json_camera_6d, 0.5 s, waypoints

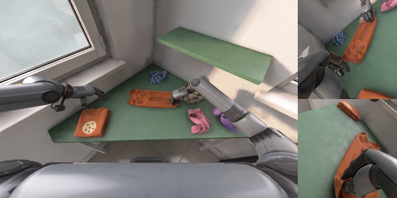R 188 29 704, 0 59 80, -100 -4 3, 0, tips 16 40 124, 24 55 124, 6 54 126, -13 48 121. L -288 21 536, 1 58 81, -70 59 -41, 62, tips 17 -7 123, 27 -86 125, 6 -86 125, -16 -86 121. Base. Head 0 54. Camera 1401, 0 -58 -81
{"right": {"position": [0.188, 0.029, 0.704], "rotation": [-0.049, 0.804, -0.593, -0.999, -0.040, 0.028], "gripper": 0.000, "thumb": [0.016, 0.040, 0.124], "index": [0.024, 0.055, 0.124], "middle": [0.006, 0.054, 0.126], "ring": [-0.013, 0.048, 0.121]}, "left": {"position": [-0.288, 0.021, 0.536], "rotation": [0.716, 0.566, -0.409, -0.698, 0.586, -0.411], "gripper": 0.062, "thumb": [0.017, -0.007, 0.123], "index": [0.027, -0.086, 0.125], "middle": [0.006, -0.086, 0.125], "ring": [-0.016, -0.086, 0.121]}, "base": [0.000, 0.000, 0.000], "head": [0.000, 0.949]}

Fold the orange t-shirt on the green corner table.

{"right": {"position": [0.190, 0.031, 0.704], "rotation": [-0.049, 0.803, -0.593, -0.999, -0.038, 0.030], "gripper": 0.000, "thumb": [0.018, 0.048, 0.120], "index": [0.024, 0.055, 0.123], "middle": [0.006, 0.056, 0.124], "ring": [-0.014, 0.055, 0.121]}, "left": {"position": [-0.288, 0.021, 0.536], "rotation": [0.716, 0.566, -0.409, -0.698, 0.586, -0.411], "gripper": 0.062, "thumb": [0.017, -0.007, 0.123], "index": [0.027, -0.086, 0.125], "middle": [0.006, -0.086, 0.125], "ring": [-0.016, -0.086, 0.121]}, "base": [0.000, 0.000, 0.000], "head": [0.000, 0.949]}
